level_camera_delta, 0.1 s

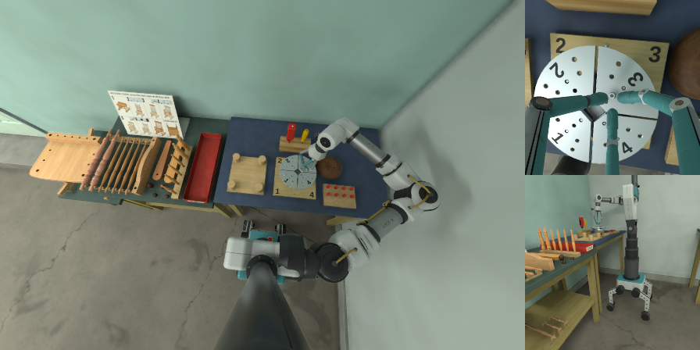R 230 870 399, -11 99 6, 85 13 -51, 15, tips 0 -13 199, 13 7 199, -12 7 199. Base. Camera 1852, 0 93 36, 100 1 0

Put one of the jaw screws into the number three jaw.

R498505502493500488501t500500500i500500500m500500500 B500500500
